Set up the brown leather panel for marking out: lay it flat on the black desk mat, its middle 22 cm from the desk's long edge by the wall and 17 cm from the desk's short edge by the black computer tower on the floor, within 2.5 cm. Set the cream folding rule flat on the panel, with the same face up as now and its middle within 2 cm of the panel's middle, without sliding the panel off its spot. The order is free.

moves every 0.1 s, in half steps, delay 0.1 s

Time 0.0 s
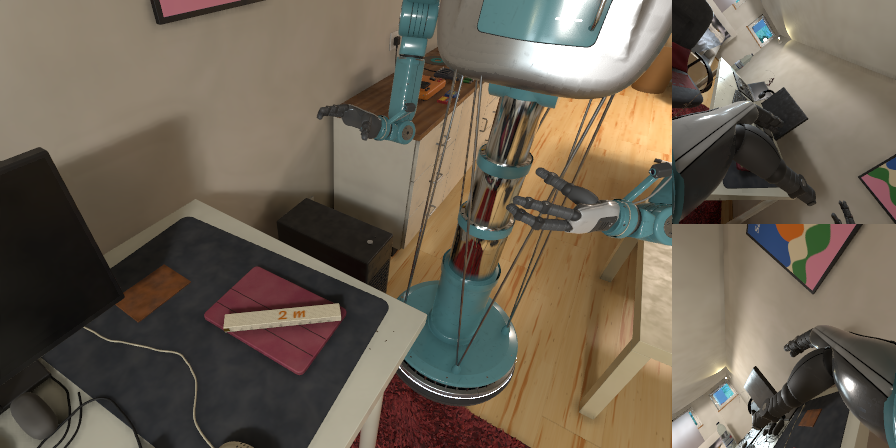C540 R507602467463483409415467541096t515488623i521606624m504606625e552554517 L585593389423483562563498577096t515512623i521394624m504394625e674554410

hold
Rt505503501i501504499m500501500
Rt529521502i504516492m500511498
Rt553554491i508529482m501525493
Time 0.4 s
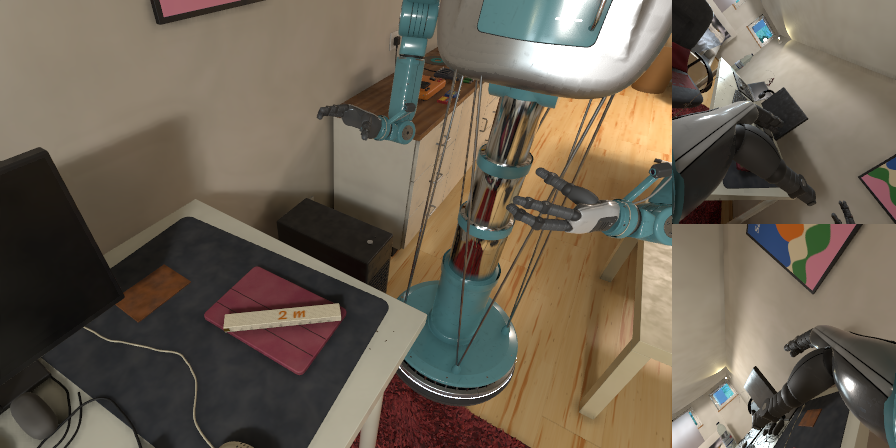C540 R507602467463483409415467541096t516489623i521606624m504606625e552554517 L585593389423483562563498577096t515512623i521394624m504394625e674554410

Rt549582470i511534473m501541479
Rt526573464i509524479m501537476
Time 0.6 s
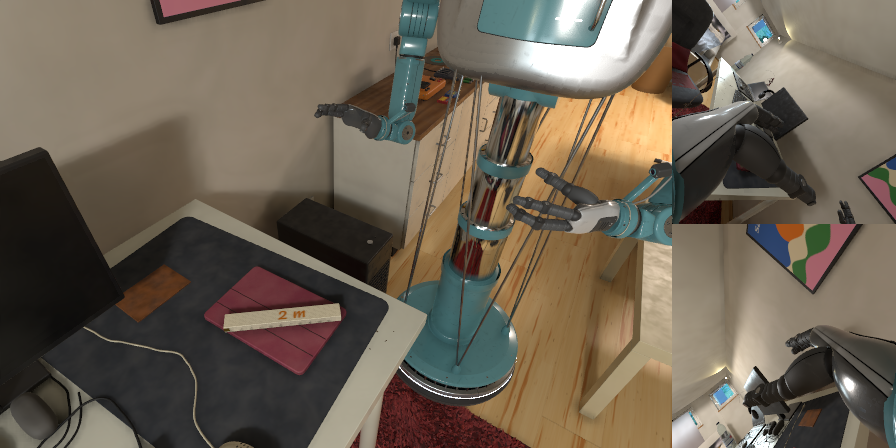C540 R507602467463483409415467541095t547510625i525620618m504619623e552554517 L585593389423483562563498577096t515512623i521394624m504394625e674554410

Rt500546475i505513486m501522481
Rt494518490i502507491m501509491
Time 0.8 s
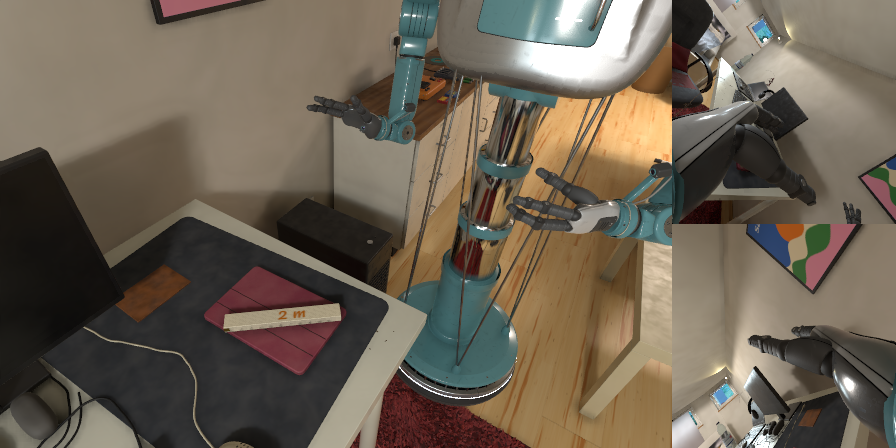C540 R507602467463483409415467541064t577565600i532639602m505649607e552554517 L585593389423483562563498577096t515512623i521394624m504394625e674554410

Rt493509496
Rt497506496i500502498m500498503
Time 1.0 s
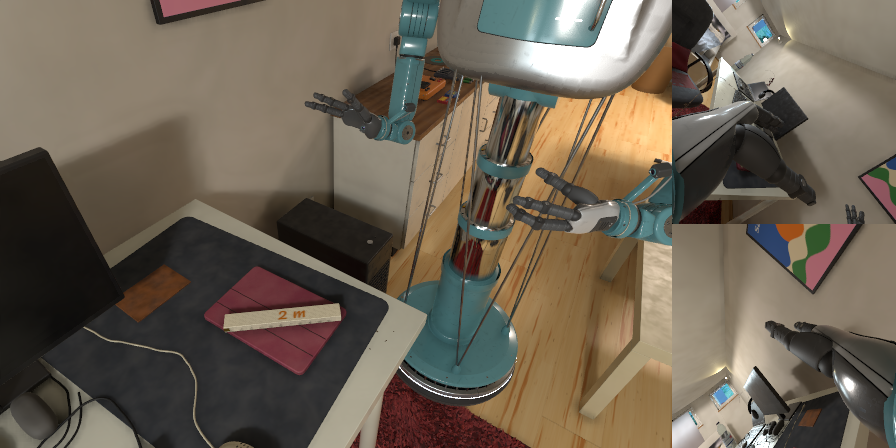C540 R507602467463483409415467541053t572582590i534644596m505656599e552554517 L585593389423483562563498577096t515512623i521394624m504394625e674554410

R493498495502498500500t498504497i500496504m500491510
R483494489506496501500i499490510m500487513
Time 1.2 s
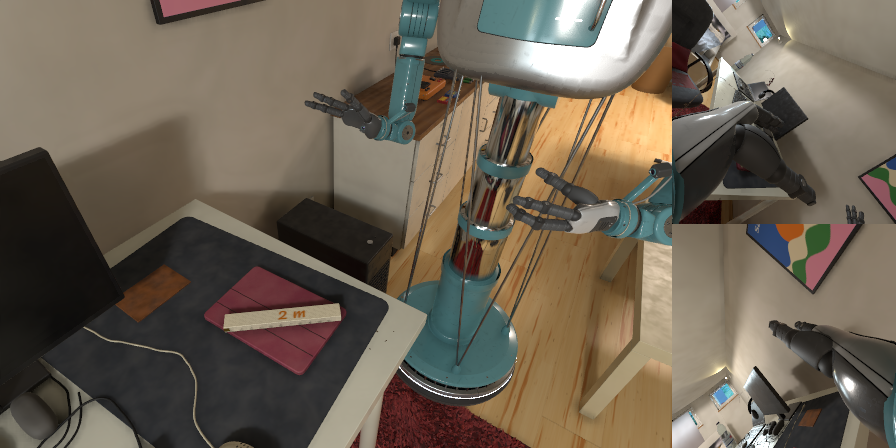C540 R507602467463483409415467541050t569586588i534645595m506656599e552554517 L585593389423483562563498577096t515512623i521394624m504394625e674554410

R465488481513494501500i499489511m500487512
R447480471519490502500i498485512m500481514
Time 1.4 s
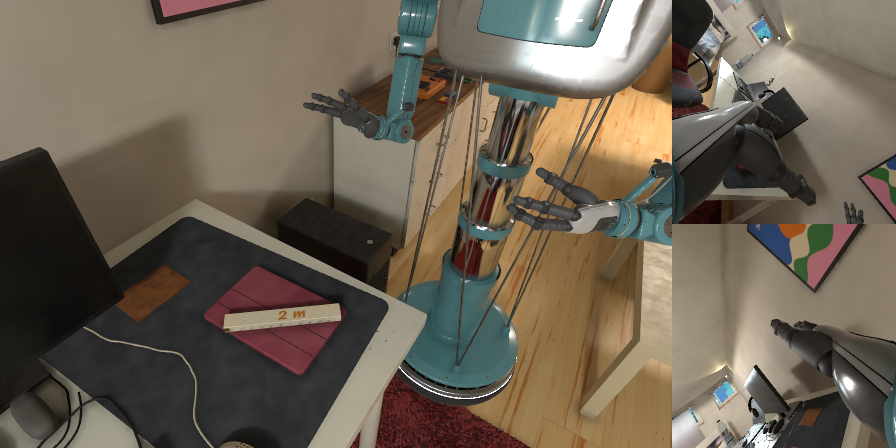C540 R505601466464484408415466539042t569587587i533640600m506648607e551554518 L585593389423483562563498577096t515512623i521394624m504394625e674554410

R428474458525488503500i497481513m500479513
R415468449531484503500i499492506m500488507
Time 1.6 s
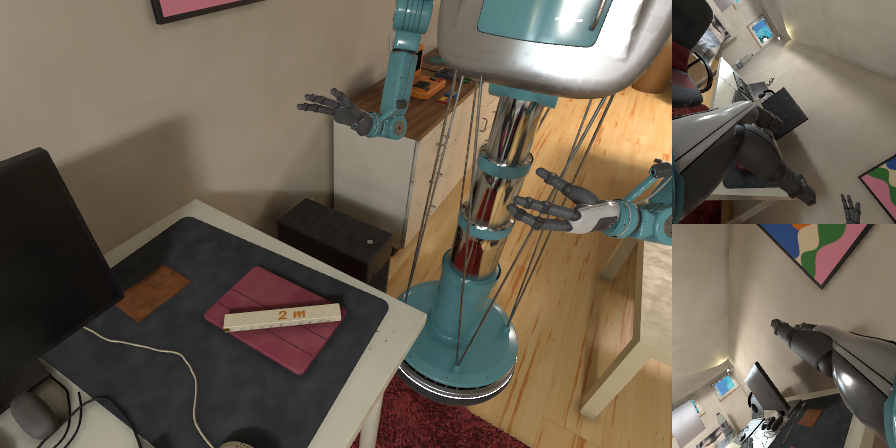C540 R500599463467490406414463534033t569588587i532632608m506639616e548552522 L585593389424483562563498577096t515512623i521394624m504394625e674554410

R411464446535484503500i500499501m500499501
R410462444535484503500t499501500i500497501m500495502
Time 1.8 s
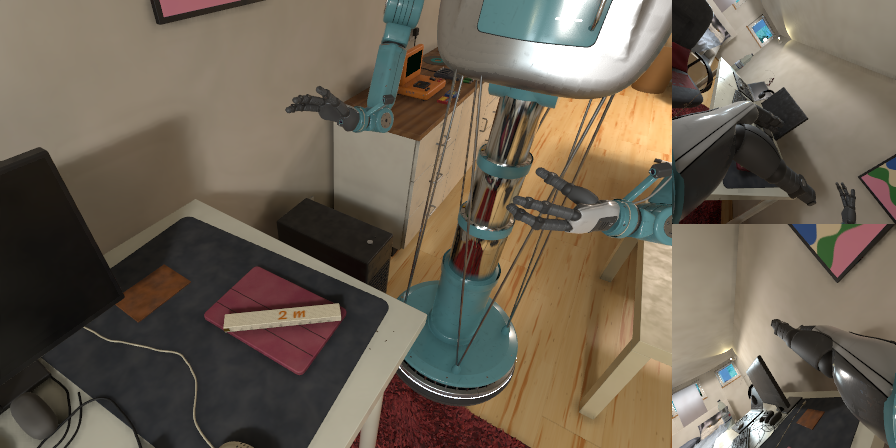C540 R491597458472500404413459525021t569588587i531621615m506626623e542549527 L585593389424483562563498577096t515512623i521394624m504394625e674554410

R410462442535484503500t497502499i499493504m500491504
R408460442535484503500t496503499i498490505m500486506
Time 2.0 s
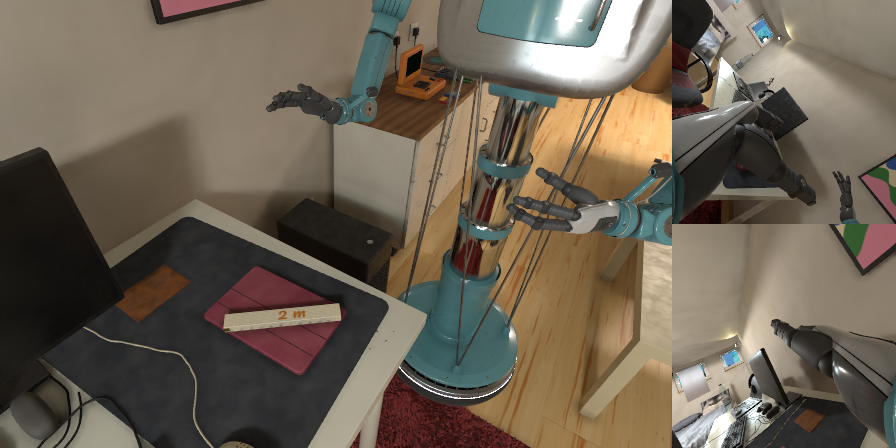C540 R482593452478512403412455515022t569588587i531622614m506627623e535545531 L585593389424483562563498577096t515512623i521394624m504394625e674554410

R408458442535484503500t501499500i499497501m500501500
R407456440536486505500
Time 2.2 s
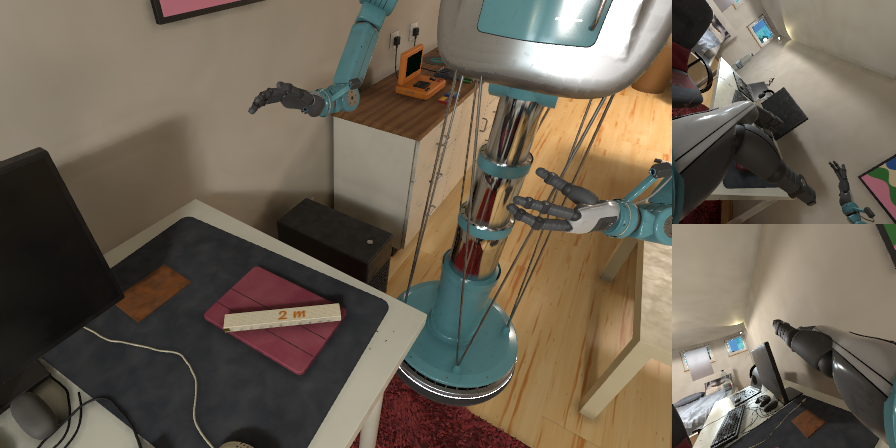C540 R473590446483524404412453504013t566590586i530616618m506618627e528542532 L585593389424483562563498577096t515512623i521394624m504394625e674554410

R409456440536486505500
R411456439536488505500
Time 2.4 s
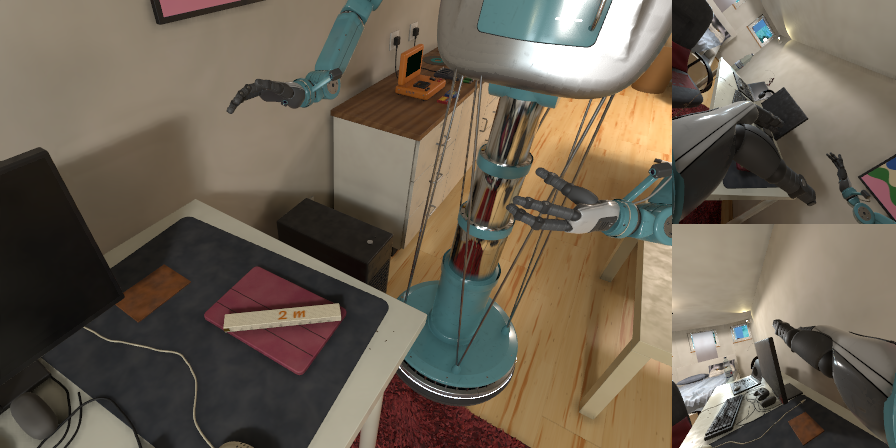C540 R464586439488536407412452493015t567588586i530615617m506621626e521539532 L585593389423483562563498577096t515512623i521394624m504394625e674554410

R413454439537490502500
R415454438538490504500
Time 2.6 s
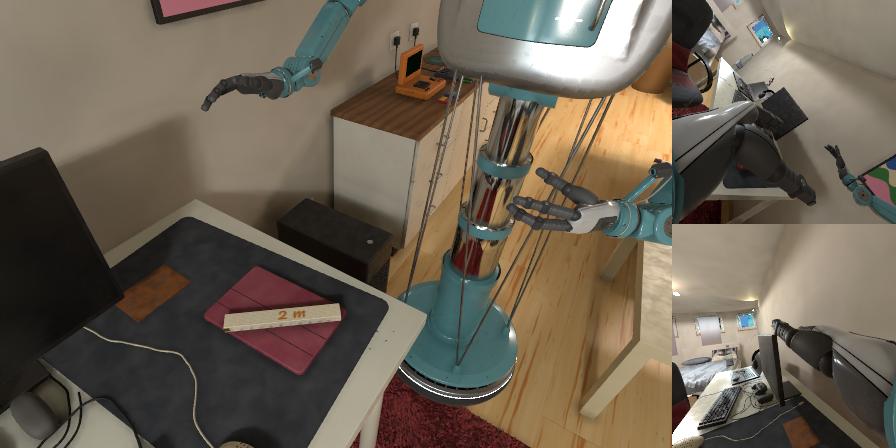C540 R455582433492547412414453483017t568588586i530616617m506623625e514536529 L585593389423483562563498577096t515512623i521394624m504394625e674554410

R418452440538492504500
R419454440538494504500
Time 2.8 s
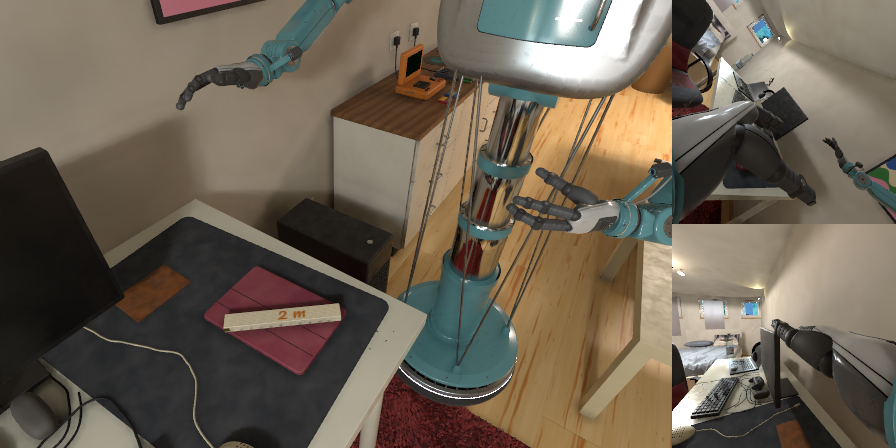C540 R446577427495558419415455473017t568588586i530616617m506623625e507533525 L585593389423483562563498577096t515512623i521394624m504394625e674554410

R424454441538496504500
R428454442538498506500
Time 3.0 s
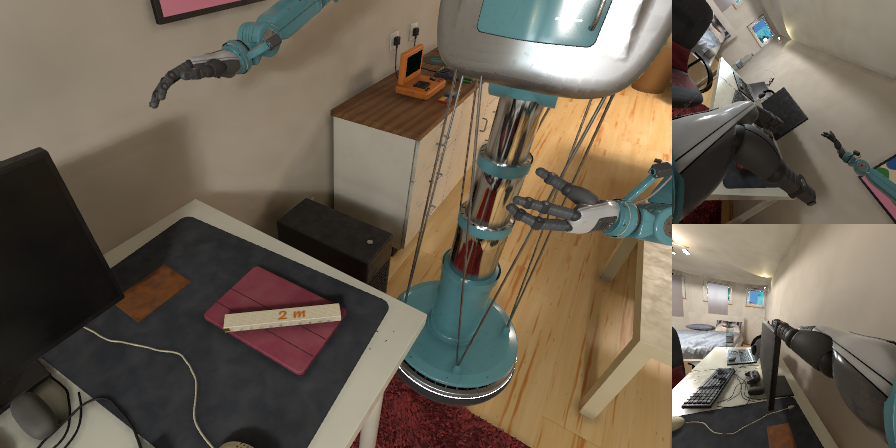C540 R438573421496569428417458465017t568588586i530616617m506623625e502532519 L585593389423483562563498577096t515512623i521394624m504394625e674554410

R436458442538500506500
R441460445539504508500
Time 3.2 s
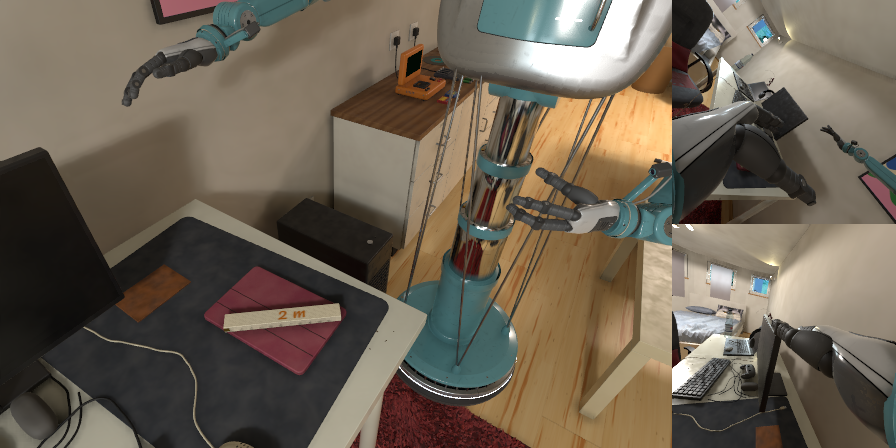C540 R430569415495578438418461458017t568588586i530616617m506623625e497530511 L585593389423483562563498577096t515512623i521394624m504394625e674554410

R451464453534506507500
R461470461530508508500
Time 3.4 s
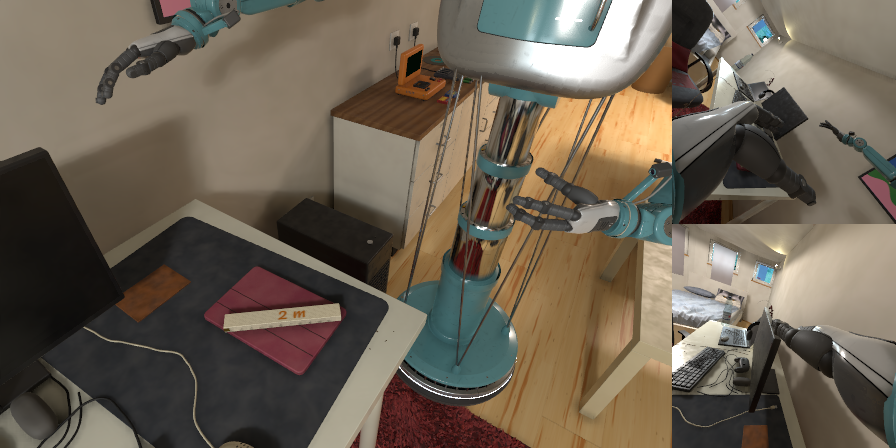C540 R424565409493586449418465454017t568588586i530616617m506623625e493529501 L585593389423483562563498577096t515512623i521394624m504394625e674554410

R473478471524508507500
R484486481515506505500
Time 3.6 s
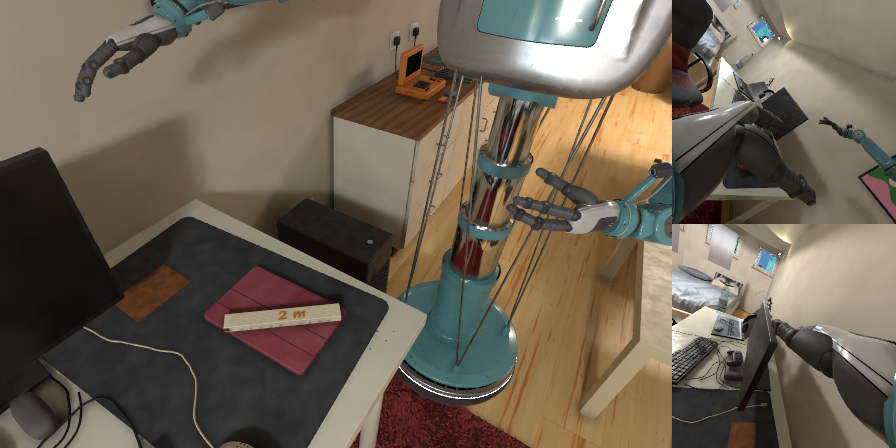C540 R420562405490591459418469452017t568588586i530616617m506623625e491526493 L585593389423483562563498577096t515512623i521394624m504394625e674554410

R492492491509504502500
R497498497
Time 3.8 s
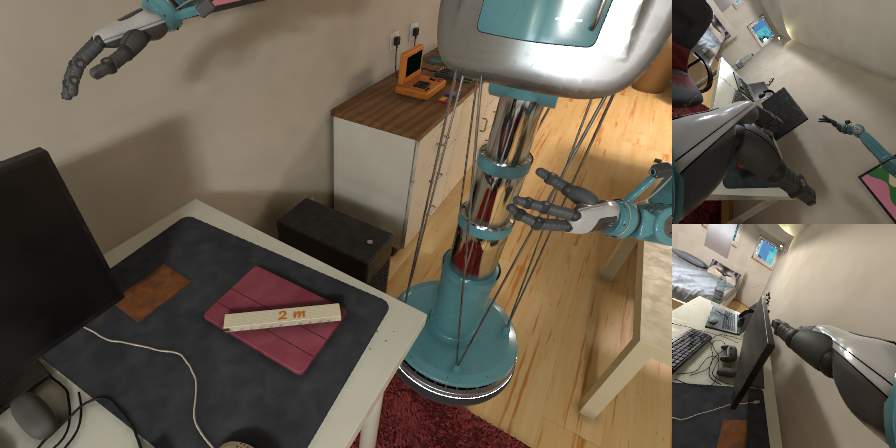C540 R418560403487593465417470452017t568588586i530616617m506623625e490525488 L585593389423483562563498577096t515512623i521394624m504394625e674554410

hold
hold
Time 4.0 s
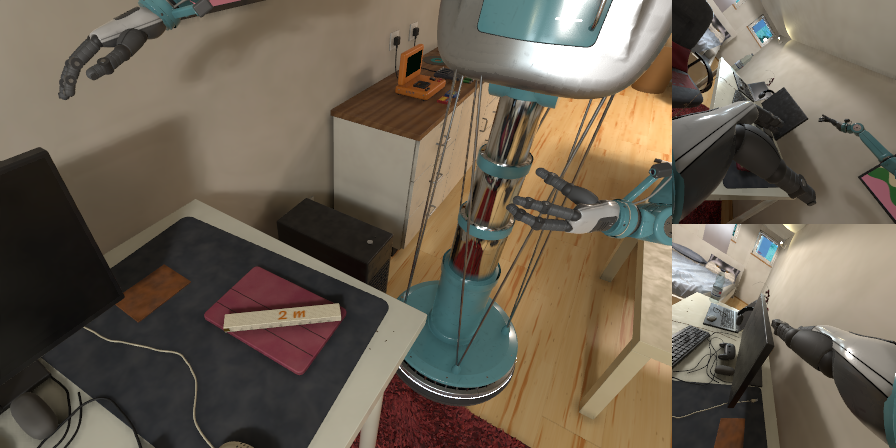C540 R417560403487593467417471452017t568588586i530616617m506623625e490525487 L585593389423483562563498577096t515512623i521394624m504394625e674554410

hold
R500502500 L500502500
R500506500e502510500 L500506500e501506496
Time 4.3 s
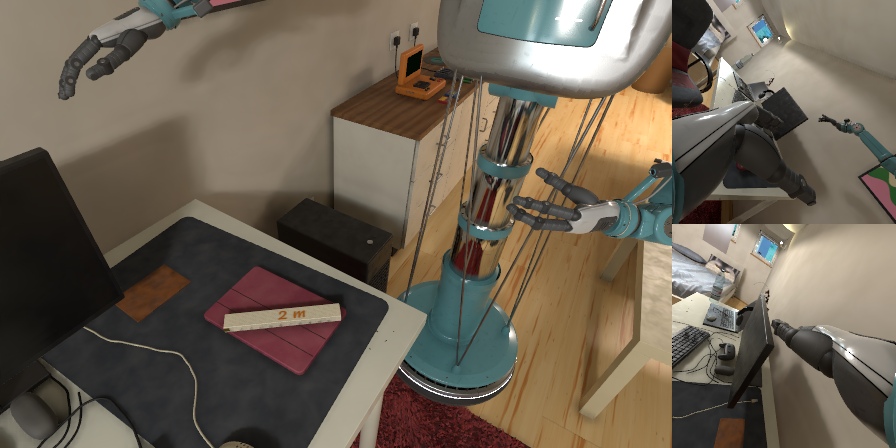C540 R417560403486593467417471452017t568588586i530616617m506623625e490525487 L585594389423483562563498577096t515512623i521394624m504394625e674554410

R500514500e504520499 L500514500e503512493
R500522500e504528499 L500520500e505520493
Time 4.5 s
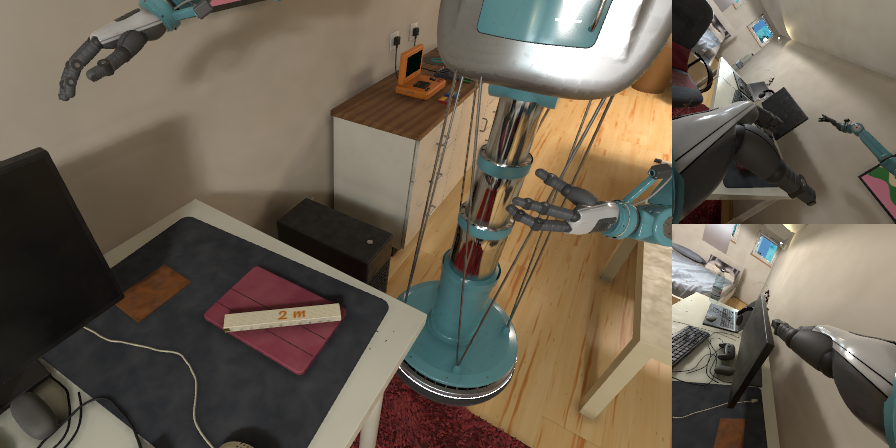C540 R417561403486593467417471452017t568588586i530616617m506623625e490525487 L585594389424483562563498577096t515512623i521394624m504394625e674554410

R500526500e502532500 L500526500e503524493
R500532500e502538500 L500532500e503532493
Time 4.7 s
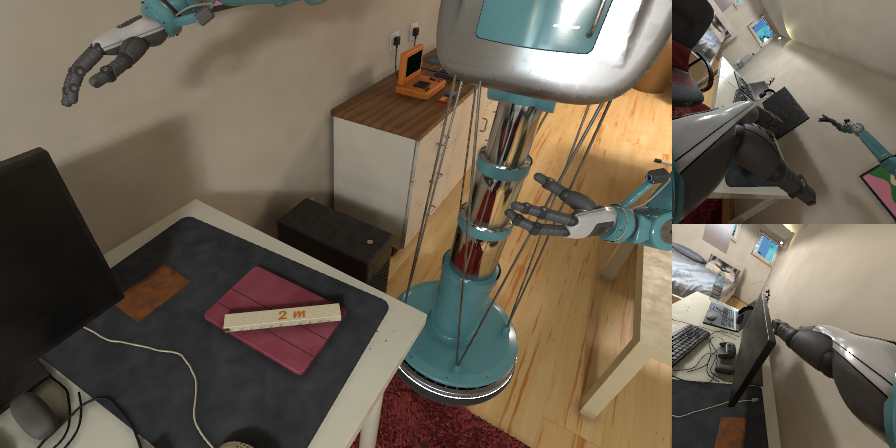C540 R417563403486593467417471452017t568588586i530616617m506623625e491528486 L585597389424483562563498577096t515512623i521394624m504394625e675556409

R500540500e502544500 L500540498e503538493
R500548500e502548500 L500546500e501542494
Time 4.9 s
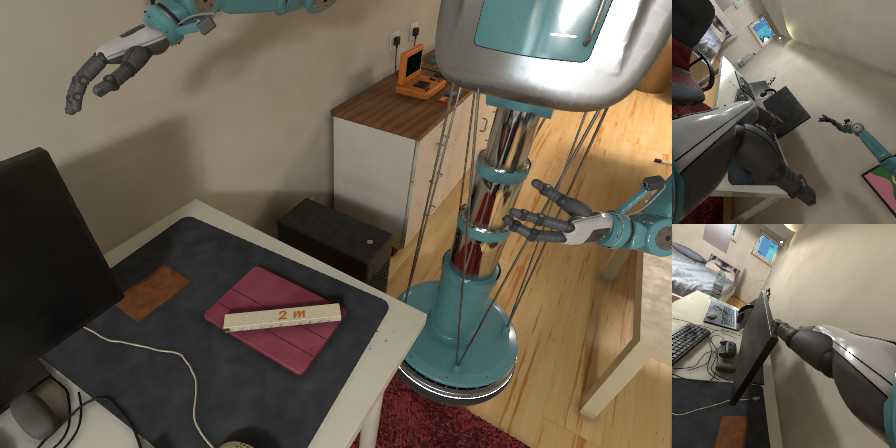C540 R417567403486593467417471452017t568588586i530616617m506623625e491532486 L585601389423483562563498577096t515512623i521394624m504394625e675559408

R500552500e502550498 L500552500e494544493
R500554500e503550497 L500554500e492544493
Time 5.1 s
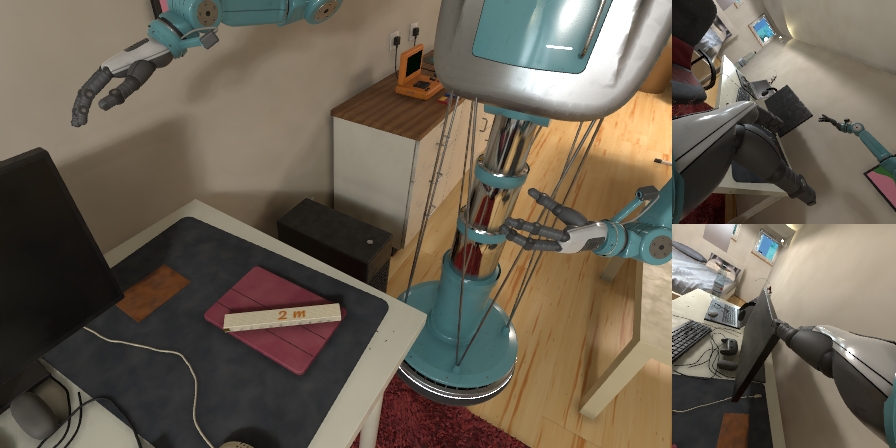C540 R417572403487593467417471452017t568588586i530616617m506623625e491537486 L585606389423483562563498577096t515512623i521394624m504394625e675564407

R500550500e502550498 L500550500e495544495
R500546500e502548500 L500546500e499542496
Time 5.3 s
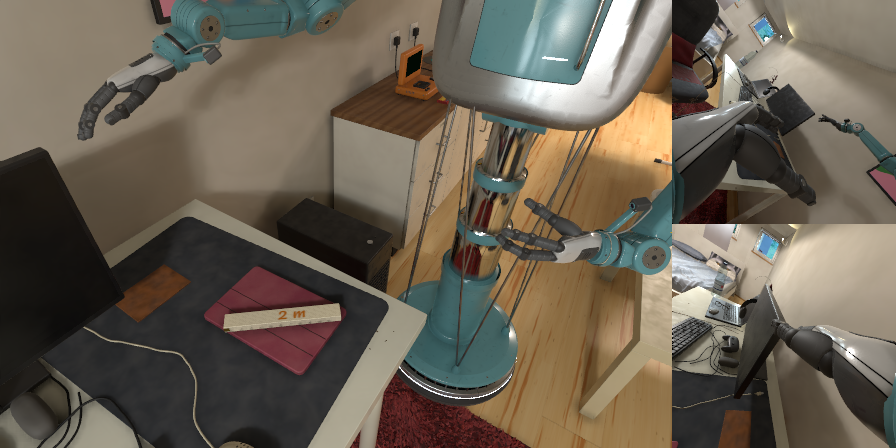C540 R417578403487593467417471452017t568588586i530616617m506623625e491542486 L585612389424483562563498577096t515512623i521394624m504394625e674568407

R500544500e500546500 L500544500e501542496
R500544500e500546500 L500542500e503542495
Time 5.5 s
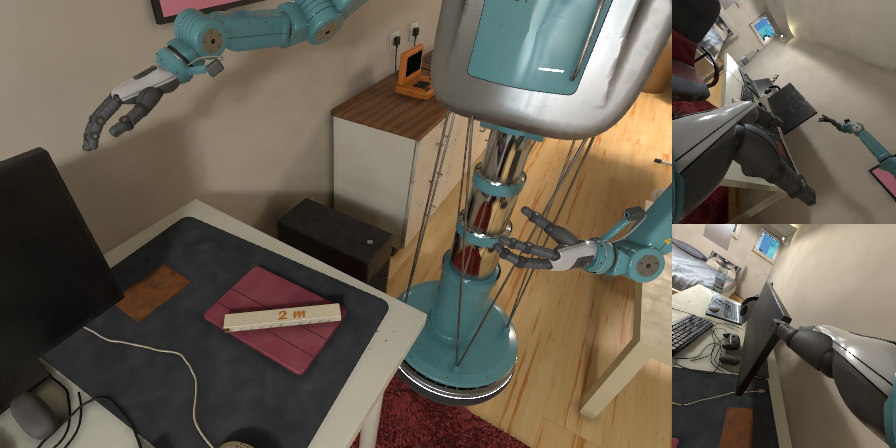C540 R417583403486593467417471452017t568588586i530616617m506623625e492547486 L585616389423483562563498577096t515512623i521394624m504394625e674573406

R500542500e500546500 L500542500e503542495
R500540500e498546500 L500542500e503542497
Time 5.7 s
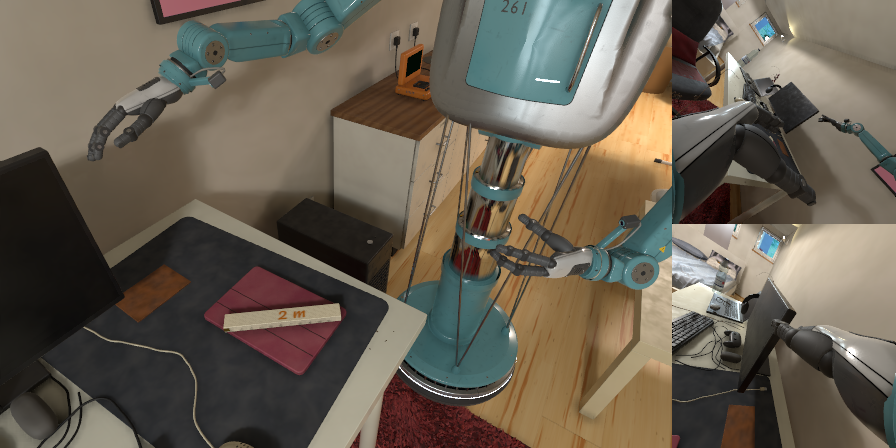C540 R417587403486593467417471452017t568588586i530616617m506623625e491552486 L585621389424483562563498577096t515512623i521394624m504394625e674577406

R500542500e498546500 L500542500e503542497
R500546500e500548500 L500546500e501542496
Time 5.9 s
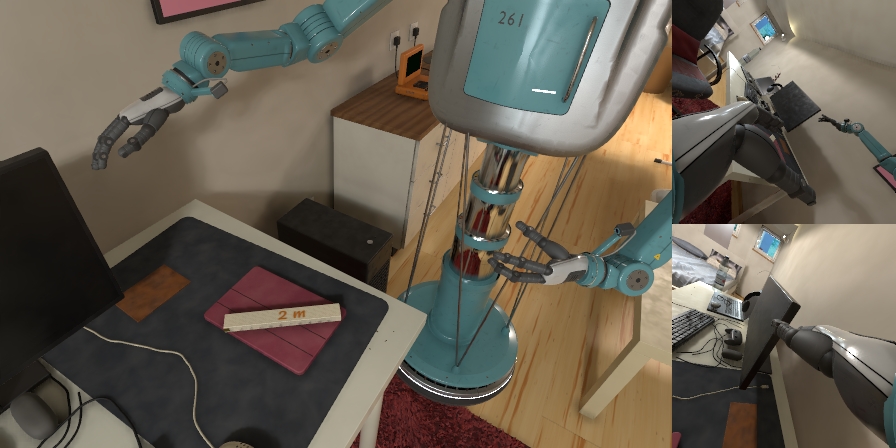C540 R417592403486593467417471452017t568588586i530616617m506623625e491557486 L585625389424483562563498577096t515512623i521394624m504394625e674582405

R500546500e500548500 L500544500e501542496
R500546498e500546500 L500544500e501542496
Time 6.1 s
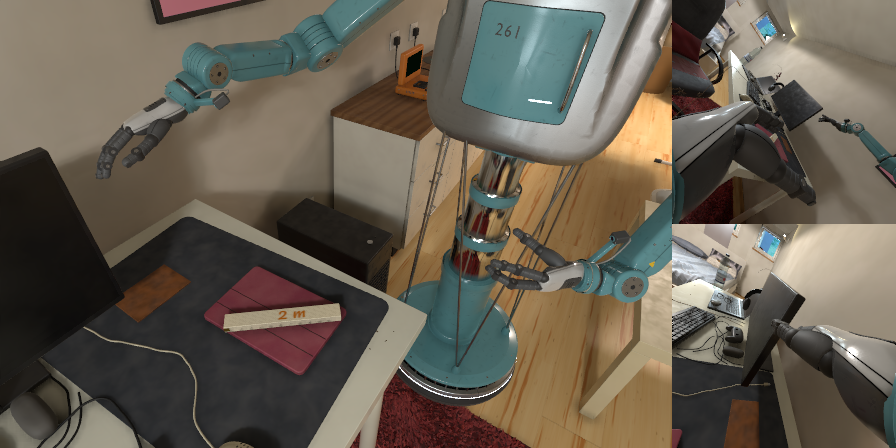C540 R417597403486593467417471452017t568588586i530616617m506623625e491562486 L585630389423483562563498577096t515512623i521394624m504394625e674586405

R500544500e498546500 L500544500e501542496
R500542500e498546500 L500542500e503542495
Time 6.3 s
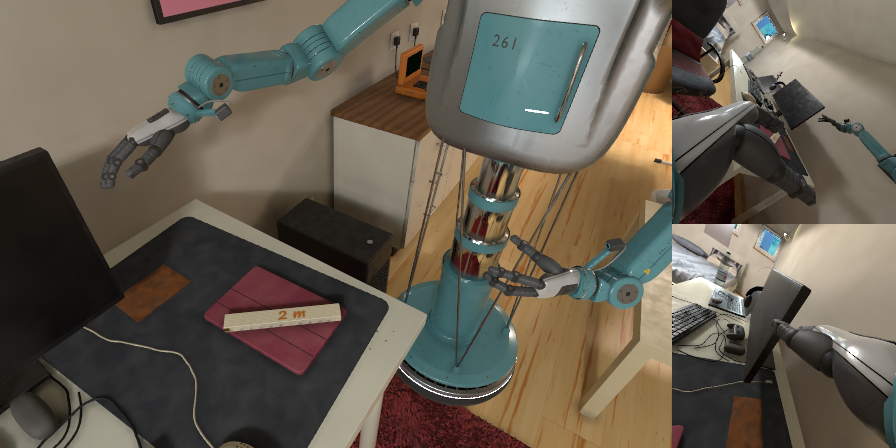C540 R417601403486593467417471452017t568588586i530616617m506623625e491567486 L585635389423483562563498577096t515512623i521394624m504394625e674591405

R500540500e498546500 L500540500e505540497
R500544500e498546500 L500544500e501542496
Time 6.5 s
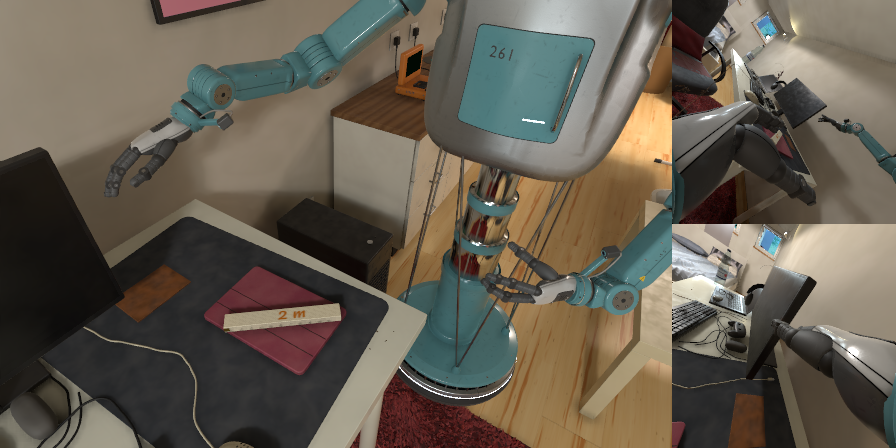C540 R417606403486593467417471452017t568588586i530616617m506623625e491572486 L585639389423483562563498577096t515512623i521394624m504394625e674595404

R500546500e498546500 L500546500e501542496
R500544500e498548500 L500544500e503542495
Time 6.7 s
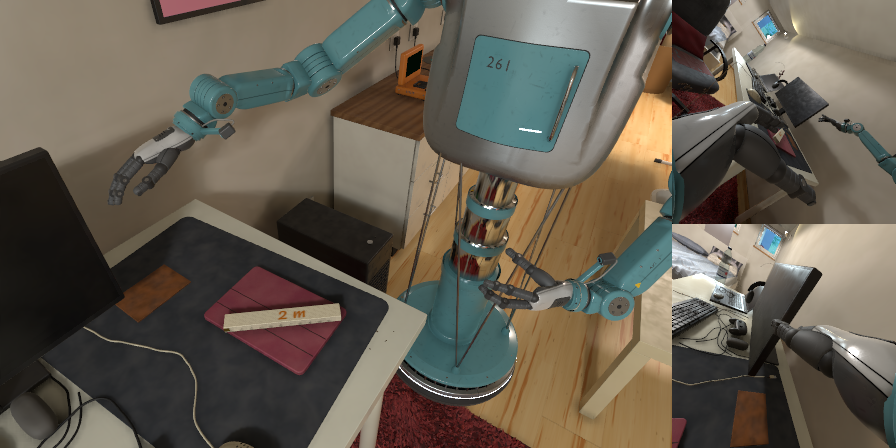C540 R417611403487593467417471452017t568588586i530616617m506623625e491577486 L585644389423483562563498577096t515512623i521394624m504394625e675599404

R500544500e498548500 L500544500e501542496
R500544500e498546500 L500544500e501542496
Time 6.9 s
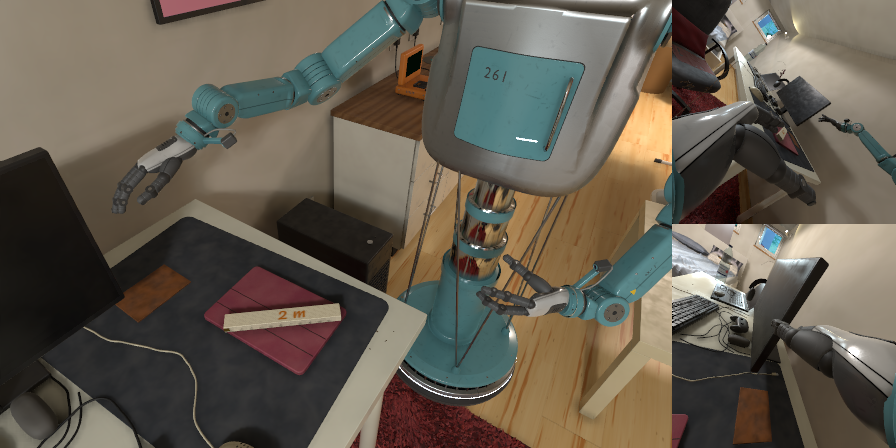C540 R417615403486593467417471452017t568588586i530616617m506623625e491582486 L585648389423483562563498577096t515512623i521394624m504394625e675604403

R498542500e496546501 L500542500e503540495
R500544500e498548500 L500542500502500500500e503542495
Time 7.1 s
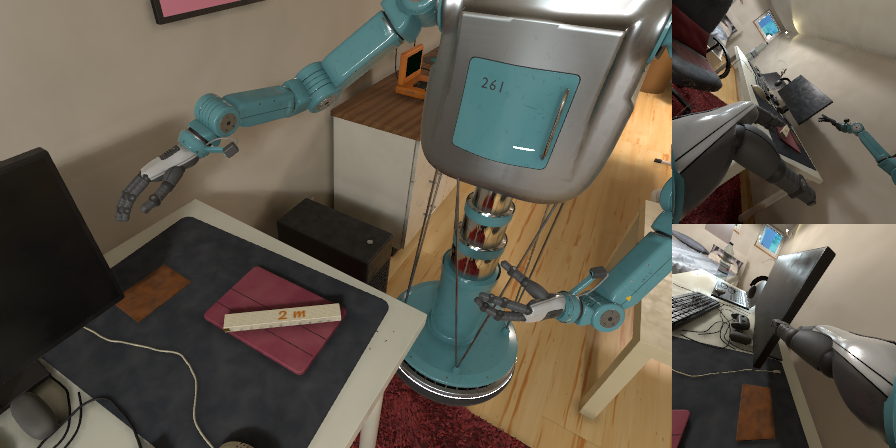C540 R417620403486593467417471452017t568588586i530616617m506623625e491587486 L585653389423483562563498577096t515512623i521394624m504394625e675608403

R500544500e498548500 L500542500e503540495
R500542500e496546501 L500542500e503540495
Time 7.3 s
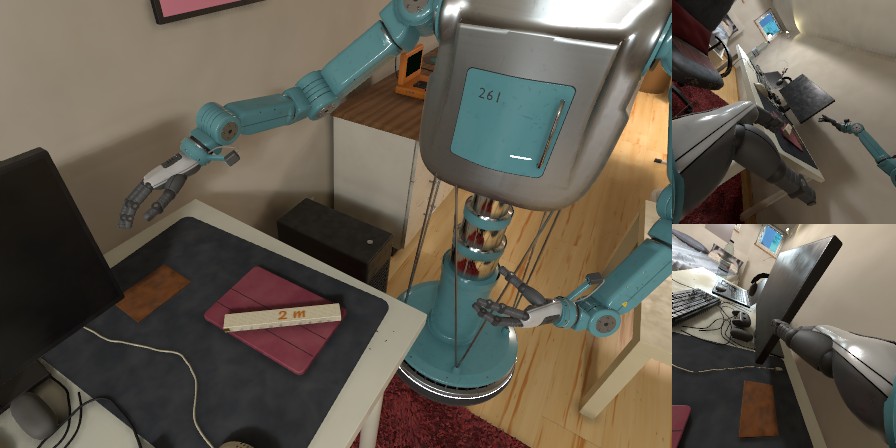C540 R417624403486593467417471452017t568588586i530616617m506623625e490592486 L585657389423483562563497577096t515512623i521394624m504394625e675613402

R500542500e497546503 L500542500e503540493
R500544500e496548501 L500544500e501542494
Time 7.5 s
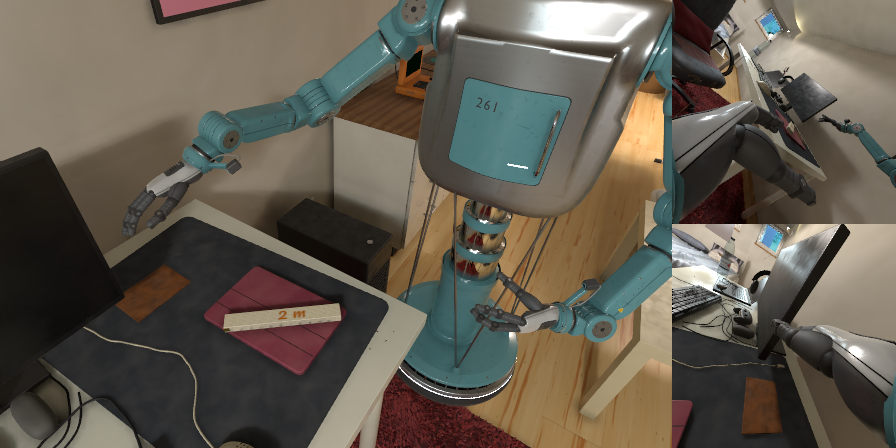C540 R417629403486593467417471452017t568588586i530616617m506623625e490597486 L585662389423483562563497577096t515512623i521394624m504394625e675617402

R500544500e498548500 L500544500e501542494
R500542500e496548501 L500542500e501540494
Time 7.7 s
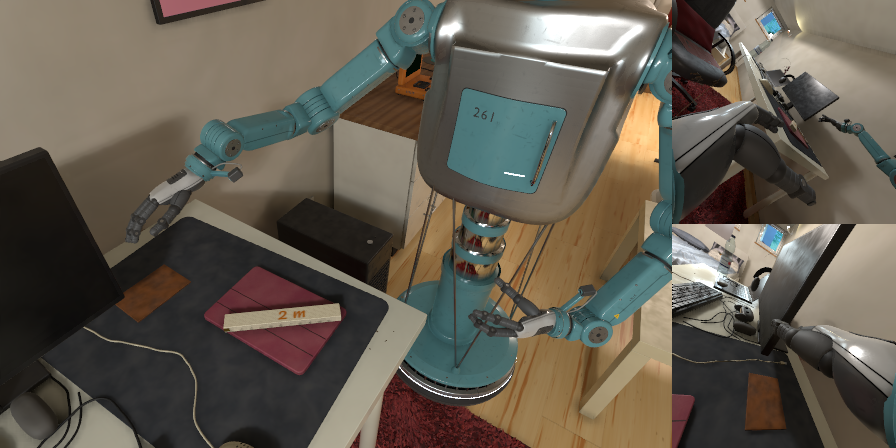C540 R417633403486593467417471452017t568588586i530616617m506623625e490602487 L585667389423483562563497577096t515512623i521394624m504394625e675621401

R500542500e496546501 L500542500e503540493
R500544500e496548501 L500544500e501542494
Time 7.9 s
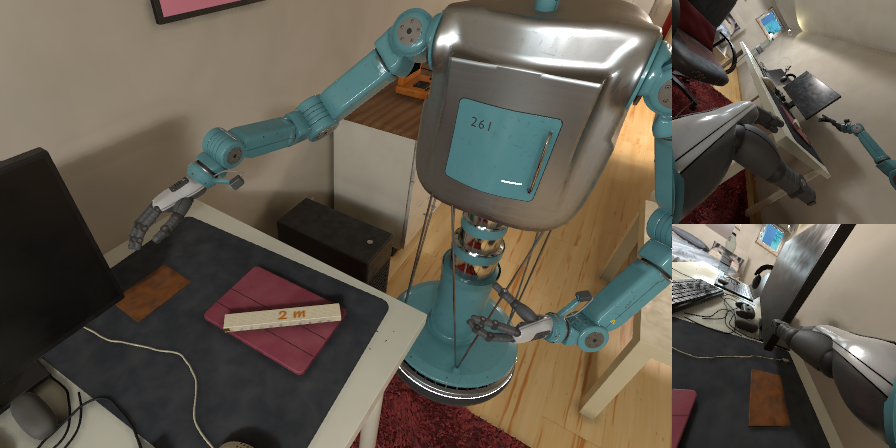C540 R417638403486593467417471452017t568588586i530616617m506623625e489607487 L585671389423483562563497577096t515512623i521394624m504394625e675626400

R500546500e496548501 L500544500e501542494
R500544500e496548501 L500542500e502540491
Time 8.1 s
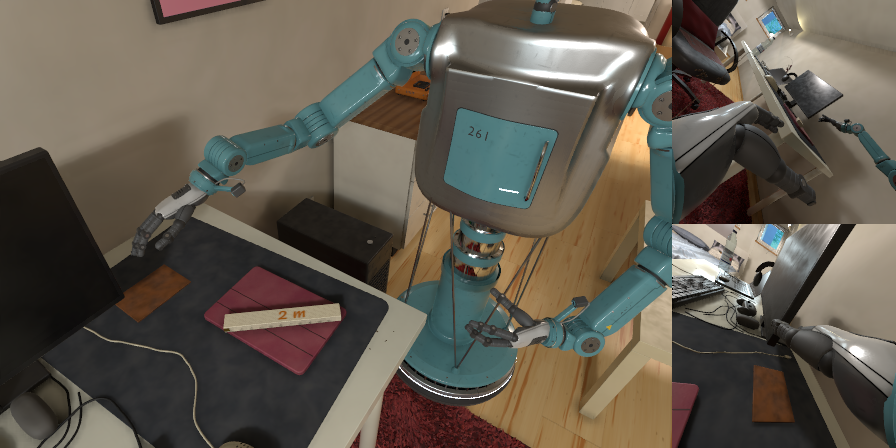C540 R417642403486593467417471452017t568588586i530616617m506623625e489612487 L585676389423483562563497577096t515512623i521394624m504394625e675630399

R500542500e496546501 L500542500e502540491
R500540500e496546501 L500542500e500540492
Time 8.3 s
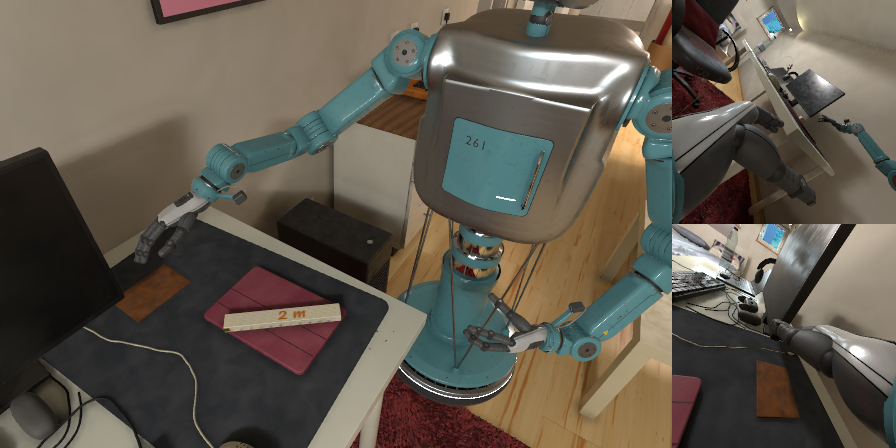C540 R417647403486593467417471452017t568588586i530616617m506623625e489617487 L585680389423483562563497577096t515512623i521394624m504394625e676634399

R500540500e496546501 L500542500e500540492
R500540500e496546501 L500540500e502540491
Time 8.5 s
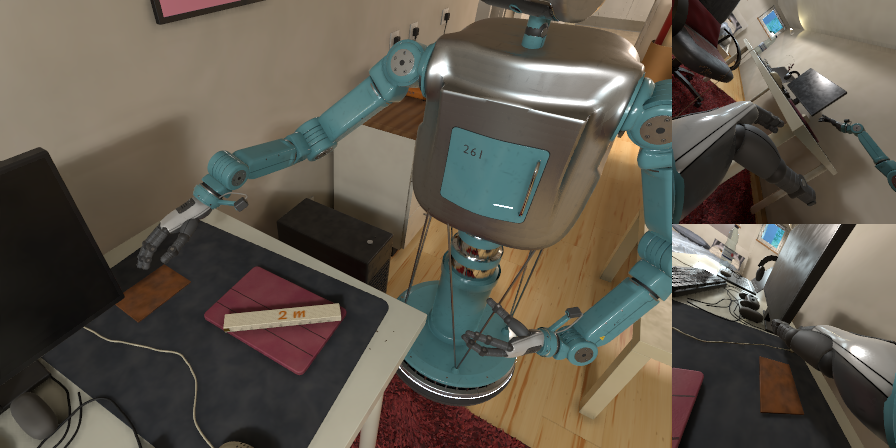C540 R417651403486593467417471452017t568588586i530616617m506623625e488622487 L585684389423483562563497577096t515512623i521394624m504394625e676639398

R500536500e495546503 L500538500e504538491
R500530500e495544503 L500532500e510536490
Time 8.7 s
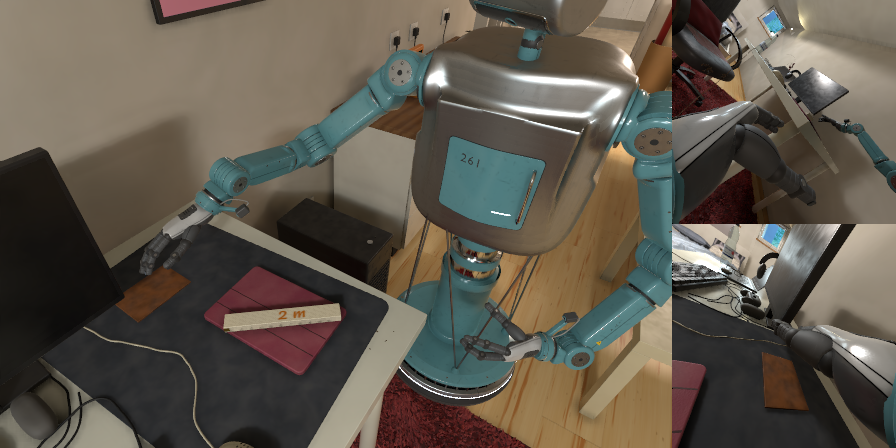C540 R417655403486593467417471452017t568588586i530616617m506623625e488627488 L585689389423483562563497577096t515512623i521394624m504394625e676643397

R500524500e496534501 L500524500498500500500e509528492
R500516500e498524500 L500516500e503518493
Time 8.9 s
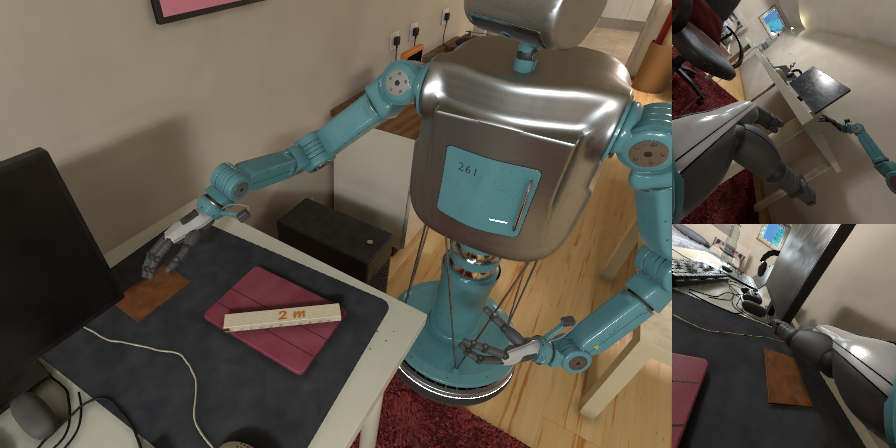C540 R417658403486593467417471452017t568588586i530616617m506623625e487631488 L585692389423483562563497577096t515512623i521394624m504394625e677646396

R500508502e500512500 L500510500e499508494
L500506500
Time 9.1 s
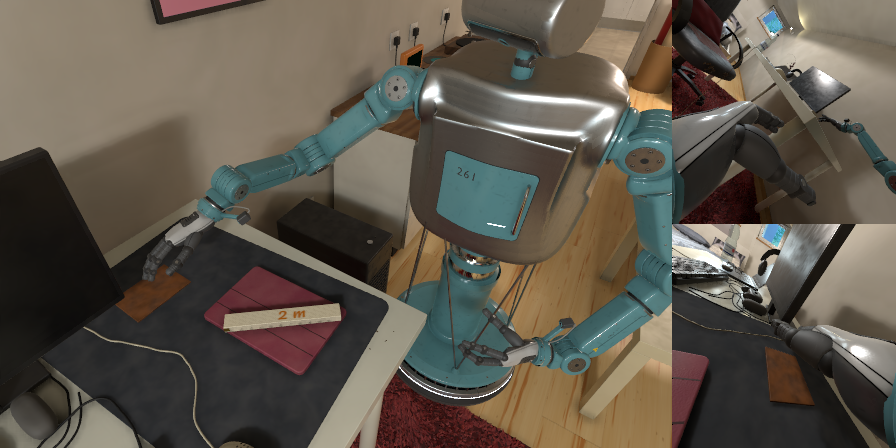C540 R417659403486593467417471452017t568588586i530616617m506623625e487634488 L585693389424483562563498577096t515512623i521394624m504394625e677648395

hold
hold
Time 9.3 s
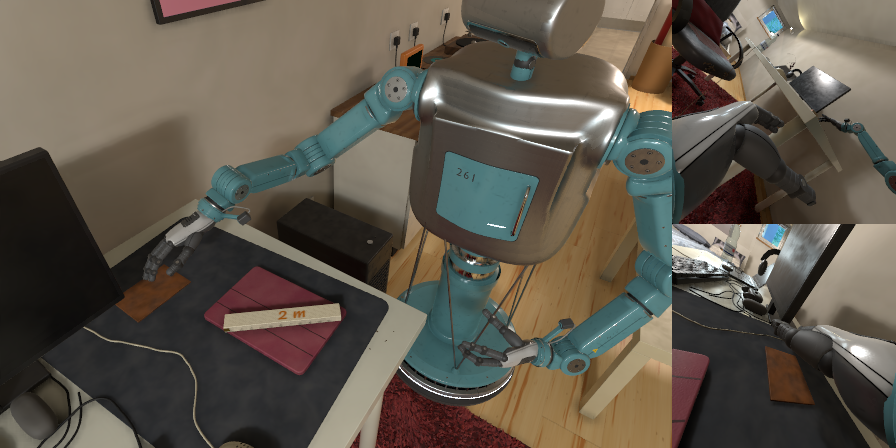C540 R417660403486593467417471452017t568588586i530616617m506623625e487635488 L585693389424483562563498577096t515512623i521394624m504394625e677649395

R500504498
R495510497
R490520494
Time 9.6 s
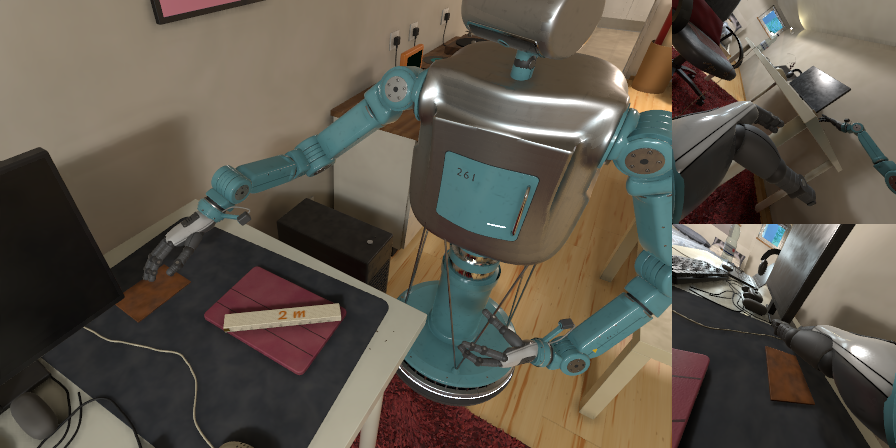C540 R417660403486593467417471452017t568588586i530616617m506623625e487635488 L585693389424483562563498577096t515512623i521394624m504394625e677649395

R483534487
R476546483
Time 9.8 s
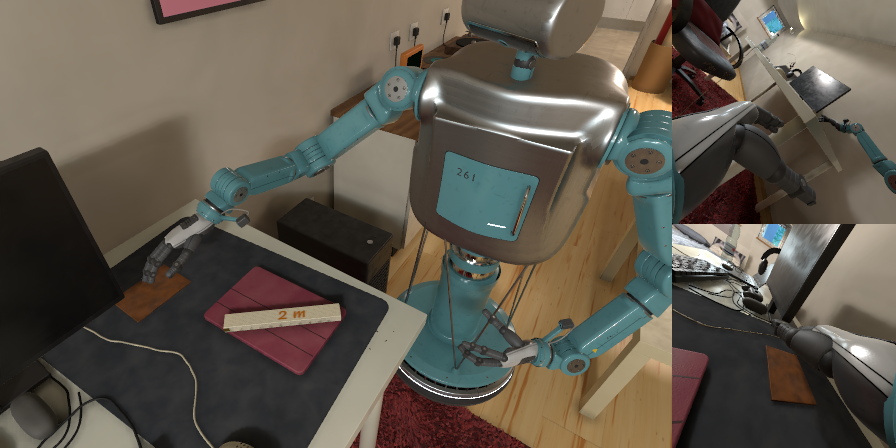C540 R416662402486593467417471452017t568588586i530616617m506623625e487635487 L585693389424483562563498577096t515512623i521394624m504394625e677649395

R464548477
R457544472
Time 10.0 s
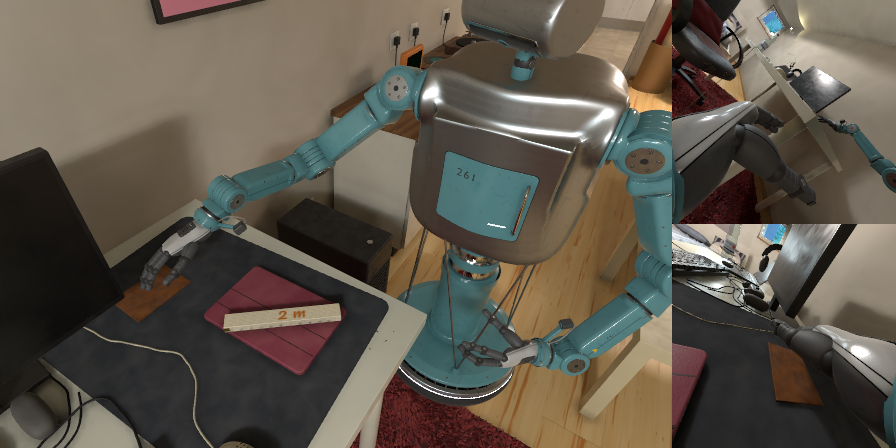C540 R414666401487593467417471452017t568588586i530616617m506623625e487635484 L585693389424483562563498577096t515512623i521394624m504394625e677649395

R454528469500498502500
R454516469
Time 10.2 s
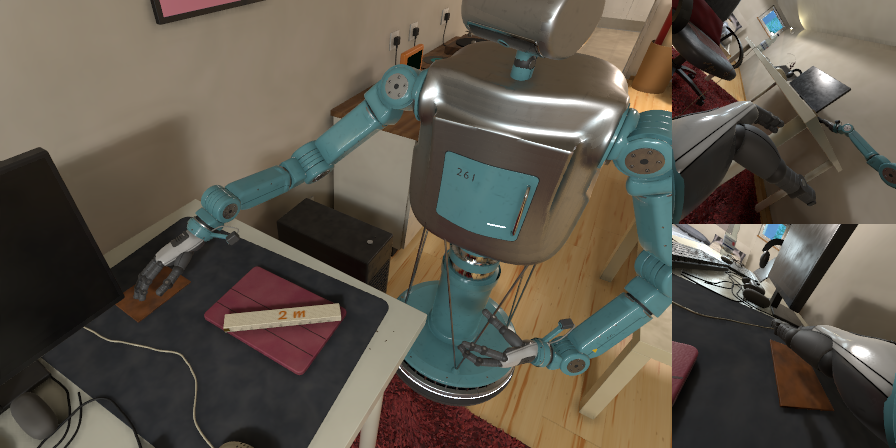C540 R409671398487593467417471452017t568588586i530616617m506623625e486634478 L585693389424483562563498577096t515512623i521394624m504394625e677649395

R462510474
R475510481
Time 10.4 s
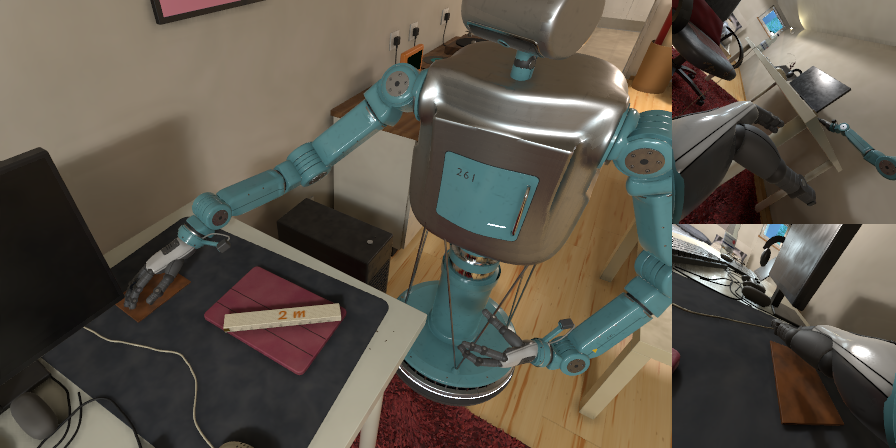C540 R405673394487593467418471451017t568588586i530616617m506623625e484632472 L585693389424483562563498577096t515512623i521394624m504394625e677649395

R487512488
R493512495
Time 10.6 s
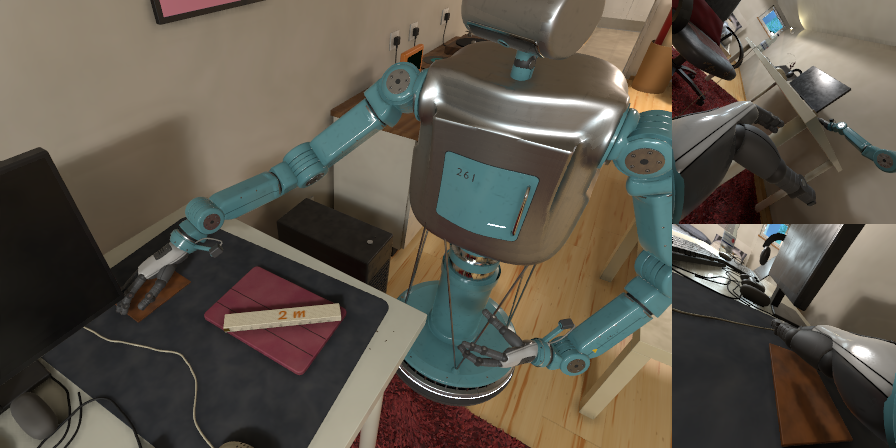C540 R402674392487593467418471451017t568588586i530616617m506623625e482630467 L585694389424483562563498577096t515512623i521394624m504394625e677649395

R505510503
R516504515500502500500
